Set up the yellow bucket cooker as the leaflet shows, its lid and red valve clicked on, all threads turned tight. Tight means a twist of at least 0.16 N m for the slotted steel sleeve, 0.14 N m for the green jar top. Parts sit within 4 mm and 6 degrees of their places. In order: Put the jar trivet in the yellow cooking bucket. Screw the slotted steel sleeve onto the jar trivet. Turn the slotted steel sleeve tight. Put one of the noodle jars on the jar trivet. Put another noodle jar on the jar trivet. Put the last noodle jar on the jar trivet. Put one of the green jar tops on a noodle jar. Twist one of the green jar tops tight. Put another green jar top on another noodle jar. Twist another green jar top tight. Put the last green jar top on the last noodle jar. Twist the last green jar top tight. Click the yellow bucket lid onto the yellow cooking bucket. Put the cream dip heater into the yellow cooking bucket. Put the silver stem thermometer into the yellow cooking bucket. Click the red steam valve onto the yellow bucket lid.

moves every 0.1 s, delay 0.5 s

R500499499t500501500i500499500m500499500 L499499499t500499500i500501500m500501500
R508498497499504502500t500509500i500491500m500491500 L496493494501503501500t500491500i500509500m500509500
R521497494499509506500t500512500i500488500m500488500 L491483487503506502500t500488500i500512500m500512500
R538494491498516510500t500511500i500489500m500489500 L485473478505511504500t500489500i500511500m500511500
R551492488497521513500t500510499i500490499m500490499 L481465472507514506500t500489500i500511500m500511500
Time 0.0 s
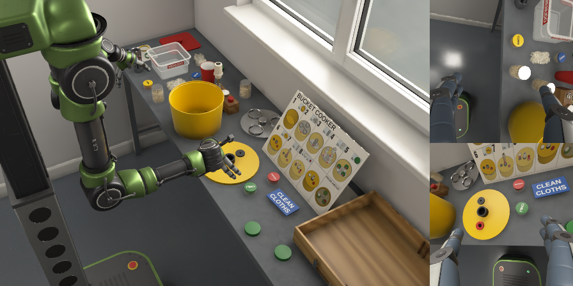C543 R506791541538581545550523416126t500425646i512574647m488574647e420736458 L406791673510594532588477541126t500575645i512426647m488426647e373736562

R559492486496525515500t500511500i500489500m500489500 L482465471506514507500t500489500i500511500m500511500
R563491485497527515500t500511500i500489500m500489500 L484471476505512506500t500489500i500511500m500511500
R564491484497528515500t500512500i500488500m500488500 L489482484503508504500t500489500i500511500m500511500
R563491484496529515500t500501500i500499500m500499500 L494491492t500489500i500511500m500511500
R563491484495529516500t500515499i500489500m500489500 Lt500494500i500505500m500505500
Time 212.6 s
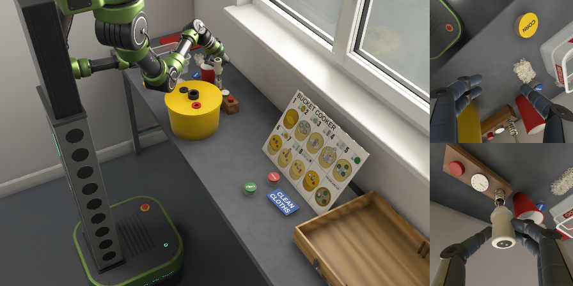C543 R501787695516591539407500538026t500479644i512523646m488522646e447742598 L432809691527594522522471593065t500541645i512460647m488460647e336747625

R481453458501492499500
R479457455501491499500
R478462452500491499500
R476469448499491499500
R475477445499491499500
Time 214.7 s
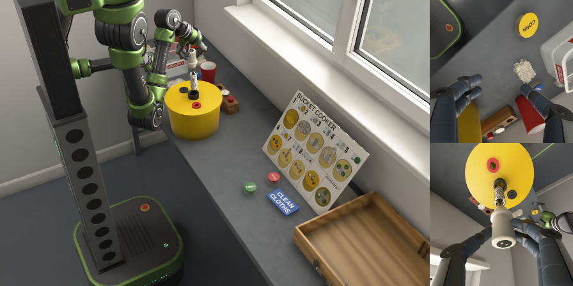C543 R474745641502591542400500503026t500479644i512523646m488522646e435757563 L432809691527594522522471593065t500541645i512460647m488460647e336747625

R499523499
R499533499
R499543498
R500549498
R500549499
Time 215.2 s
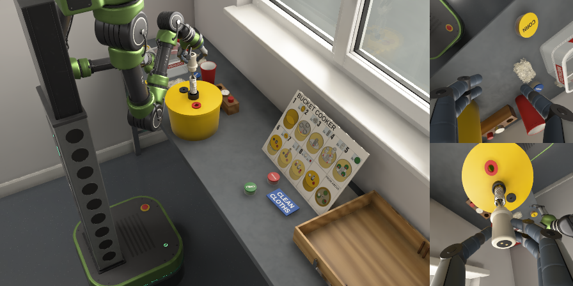C543 R475750642498592540400497503026t500479644i512523646m488522646e435757562 L432809691527594522522471593065t500541645i512460647m488460647e336747625

R500542499
R499532499
R499523499
R499518499
R499516499
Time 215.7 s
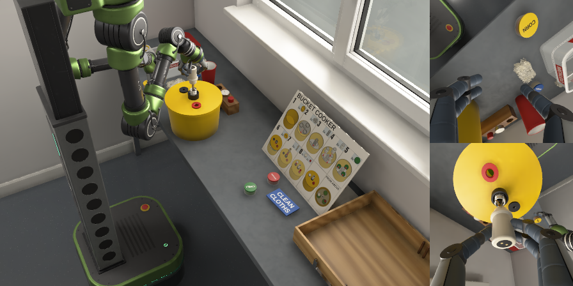C543 R475767641498592540400497503026t500479644i512523646m488522646e431758552 L432809691527594522522471593065t500541645i512460647m488460647e336747625

R500514499
R500509499
hold
hold
hold
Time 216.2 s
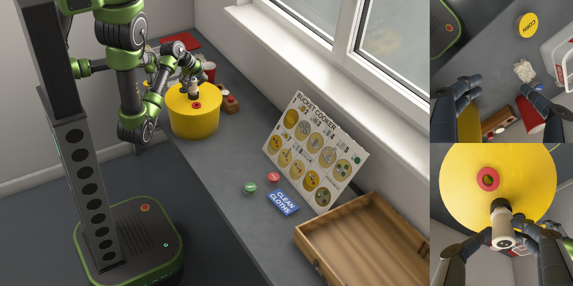C543 R474780641498592540400497503026t500479644i512523646m488522646e429758545 L432809691527594522522471593065t500541645i512460647m488460647e336747625

Rt500513495i500486496m500487496
Rt500499500i500499500m500499500
Rt500499500i500501500m500501500
Rt500498500i500503500m500503500
Rt500498500i500504500m500504500
Rt500492500i500508500m500508500
Rt500485501i500512500m500513500
Rt500487501
Ri500506500
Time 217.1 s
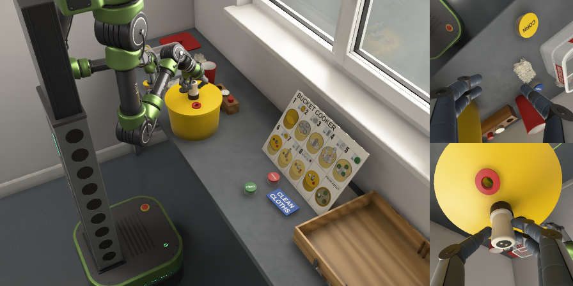C543 R474783641498592540400497503030t500477644i512524646m488523646e428758543 L432809691527594522522471593065t500541645i512460647m488460647e336747625

hold
hold
hold
R500493497
R500481492
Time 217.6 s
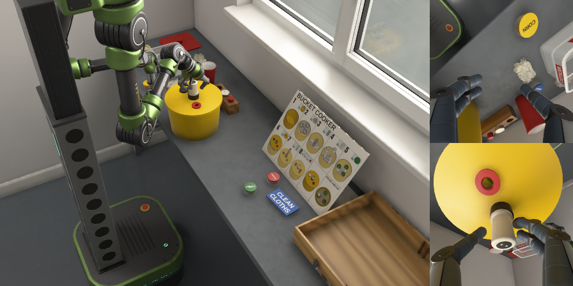C543 R475783641498592540400497503054t500464645i512536646m488535646e428758543 L432809691527594522522471593065t500541645i512460647m488460647e336747625

R501470488499499499500
R501465488499498499500
R505467497498496497500
R510471510497494495500
R517478526496493493500
R524487539496492492500
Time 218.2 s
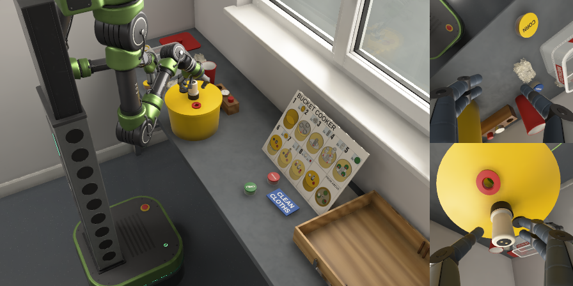C543 R475781640498592540400497503059t500461645i512538646m488538646e428758543 L432809691527594522522471593065t500541645i512460647m488460647e336747625

R529499547495491491500
R533512550495490491500
R534522549494490492500
R534530546493489493500
R533535544492489495500
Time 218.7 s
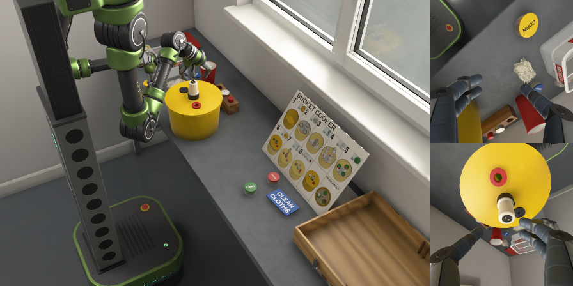C543 R478768641501593537400502497059t500461645i512538646m488538646e431758551 L432809691527594522522471593065t500541645i512460647m488460647e336747625

R531540542491489496500
R529544539489489499500
R526548535488488500500
R522550529487489502500
R517550522487489503500
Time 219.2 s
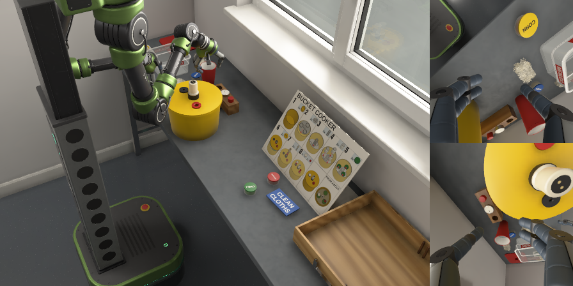C543 R492773662507596528403513481059t500461645i512538646m488538646e440755570 L432809691527594522522471593065t500541645i512460647m488460647e336747626

R511544514489491503500
R506535506492493503500
R502523501495496502500
R500512499
hold
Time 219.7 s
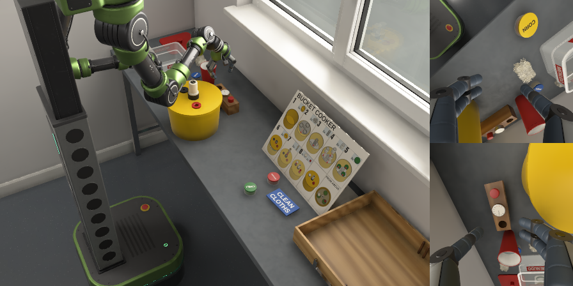C543 R505792679505599512408509463059t500461645i512538646m488538646e449747588 L432809691527594522522471593065t500541645i512460647m488460647e336747626

hold
hold
R500508499
R500518499
R500526498
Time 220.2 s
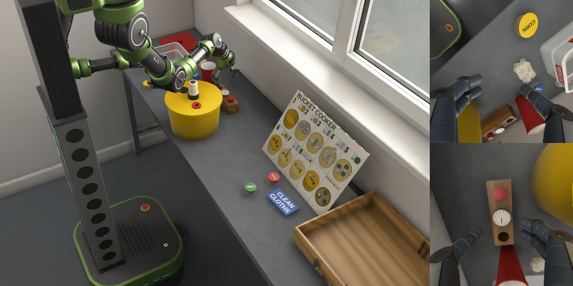C543 R508806682500600500412500453059t500461645i512538646m488538646e454741597 L432809691527594522522471593065t500541645i512460647m488460647e336746625

R500528498
R500525498
R500518499
R499510499
hold
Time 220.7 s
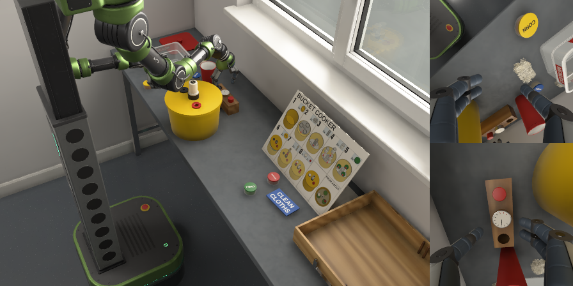C543 R508809682500600500412500453059t500461645i512538646m488538646e455740598 L432809691527594522522471593065t500541645i512460647m488460647e336746625

R499501498
hold
hold
R500499499t500504500i500496500m500496500
Rt500512500i500488500m500488500
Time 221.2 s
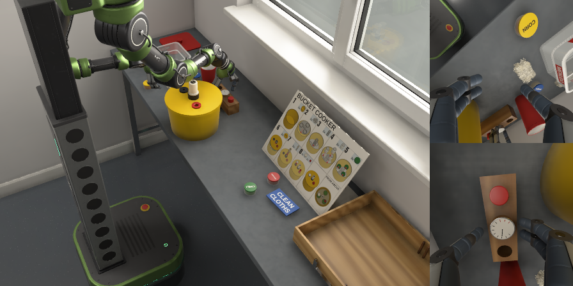C543 R509819682500600500411500453059t500461645i512538646m488538646e456738600 L432809691527594522522471593065t500541645i512460647m488460647e336746625

Ri500488500
Rt500512500i500488500m500488500
Rt500502500i500498500m500499500
Rt500506498i500496498m500496499
Rt500512496i500491497m500492498
